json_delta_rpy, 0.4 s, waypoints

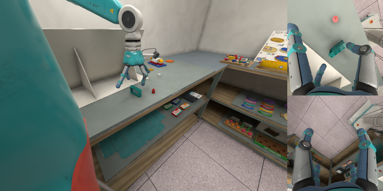R 456 -360 299, 0 0 -100, 1 100 0, 126, tips 0 -73 123, 72 0 123, 0 72 123, -72 0 123. L 348 403 86, 1 1 -100, 20 -98 0, 74, tips 0 44 123, 96 0 109, 0 -44 123, -95 0 110. Base. Head 52 34. Camera 131 69 274, 51 65 -57, 78 -62 0

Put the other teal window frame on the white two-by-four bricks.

{"right": {"position": {"x": 0.1, "y": 0.0, "z": 0.0}, "thumb": {"thumb_x": 0.0, "thumb_y": 0.1, "thumb_z": 0.0}, "index": {"index_x": -0.1, "index_y": 0.0, "index_z": 0.0}, "middle": {"middle_x": 0.0, "middle_y": -0.1, "middle_z": 0.1}, "ring": {"ring_x": 0.1, "ring_y": 0.0, "ring_z": 0.0}}, "left": {"position": {"x": -5.4, "y": -6.1, "z": -5.8}, "rotation": {"roll": 0.0, "pitch": 0.0, "yaw": -3.2}, "thumb": {"thumb_x": 0.0, "thumb_y": -0.1, "thumb_z": -0.1}, "index": {"index_x": -0.7, "index_y": 0.0, "index_z": 0.6}, "middle": {"middle_x": 0.0, "middle_y": -0.3, "middle_z": 0.0}, "ring": {"ring_x": -1.5, "ring_y": 0.0, "ring_z": -1.4}}, "head": {"pan": -0.1, "tilt": 0.0}}
